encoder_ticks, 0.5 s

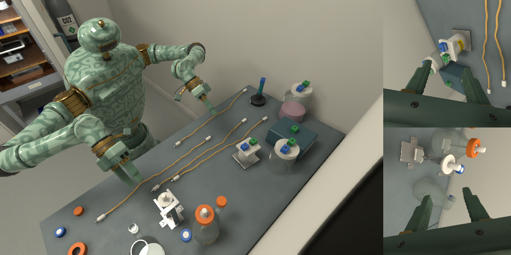R joints 123 72 -88 120 88 -91 -25, 596 -364 236, 76 -13 -64, 65 26 71, 52. L joints 112 21 -78 96 83 -98 -33, 666 35 228, 74 -13 -66, -41 69 -59, 52. Torso joints 184. Base. Camera 921 -489 772, -39 55 -74, 85 52 -6
3449,2870,1046,3414,3051,1011,1765,52,3322,2287,1156,3139,2996,931,1667,52,184,0,0,2048

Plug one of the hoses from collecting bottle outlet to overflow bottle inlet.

3517,2907,1027,3329,3354,733,1912,52,3405,2163,1120,2885,3350,748,1804,52,184,0,0,2048
